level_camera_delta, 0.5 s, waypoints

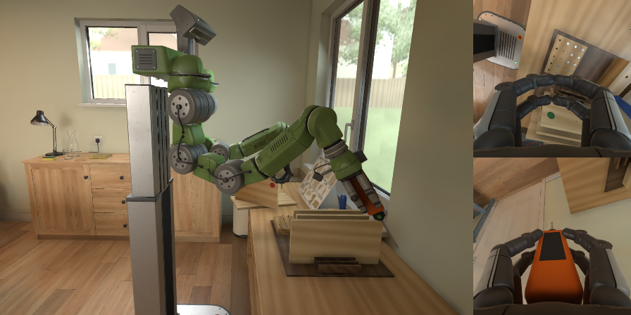R 350 256 672, 54 82 -20, 35 0 94, 28, tips 18 -21 144, 18 23 145, -18 27 146, -18 -24 145. L 214 387 1264, 2 100 -4, 94 0 33, 0, tips 19 8 130, 18 -5 130, -18 -8 131, -18 8 132. Base. Camera 1362, 0 20 98, 100 -1 0

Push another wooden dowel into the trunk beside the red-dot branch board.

R500499500500500500485t499535481i504451466m505448469r505549470 L507492522499459503500t500498499i500503498m500505497r500495497 B500500500
